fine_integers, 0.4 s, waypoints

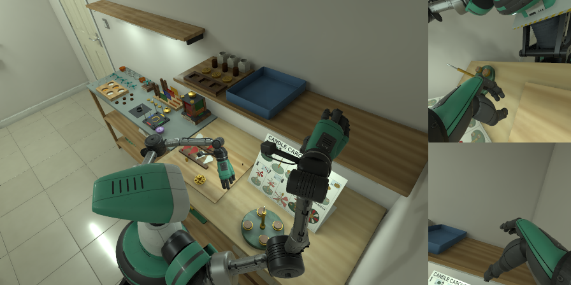R 465 -303 676, 63 44 -64, 73 -4 68, 96, tips 15 -12 123, 21 106 124, 4 106 125, -13 107 122, -28 104 102. L 453 77 91, 9 -5 -99, 54 84 0, 23, tips 15 -28 124, 23 -66 126, 6 -66 125, -10 -40 66, -21 -39 60. Base. Camera -23 -514 1133, 43 58 -70, 75 -66 -9
46505,-30275,67646,17531,20186,12180,9600,1496,-1204,12306,2111,10569,12422,395,10637,12531,-1254,10672,12161,-2815,10438,10222,45266,7701,9104,8523,29213,-405,2287,1525,-2798,12437,2335,-6577,12571,630,-6594,12545,-977,-4034,6586,-2130,-3927,5952,0,0,0

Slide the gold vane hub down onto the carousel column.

46503,-30288,67624,17537,20186,12177,9600,1492,-1200,12307,2112,10562,12425,393,10631,12533,-1256,10666,12164,-2816,10434,10224,40606,23993,8442,8160,30241,-29,2341,1534,-2762,12443,2339,-6598,12576,634,-6615,12553,-978,-4035,6588,-2097,-3904,6013,3,7,0
